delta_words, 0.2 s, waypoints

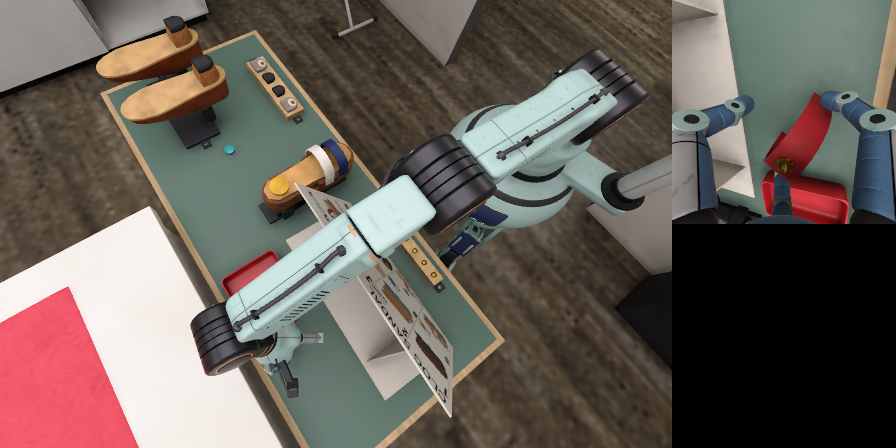R -31 693 2, 34 94 0, -94 34 1, 79, tips 0 -43 147, 44 24 147, -45 22 147. Base. Camera 746, 7 94 35, 100 -7 0

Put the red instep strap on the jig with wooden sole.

R left 6 up 27 away 17 tipnear 1 cw 6 close 13t500499500i492502499m510504499 B500500500
